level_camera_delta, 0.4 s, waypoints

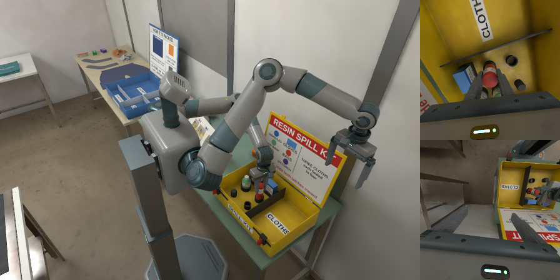R 475 749 709, 0 100 0, -48 0 88, 128. L 234 1134 967, 0 100 0, -91 0 -41, 37. Base. Camera 2094, -2 63 78, 100 4 0

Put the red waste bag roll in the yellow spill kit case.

R500500500500500500500 L501521500500500500496 B500500500
